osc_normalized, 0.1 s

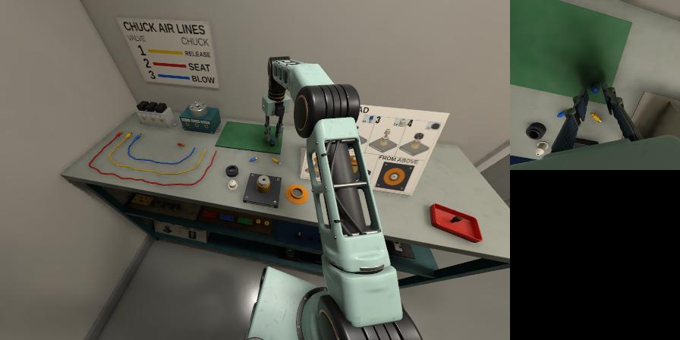R 618 301 71, 1 0 -100, 62 -78 1, 34. Base. Camera -7 161 568, 61 22 -76, 34 -94 0

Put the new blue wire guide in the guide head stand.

[0.002, -0.002, -0.033, 0.000, 0.000, 0.000, 0.51, 0.000, 0.000, 0.000]
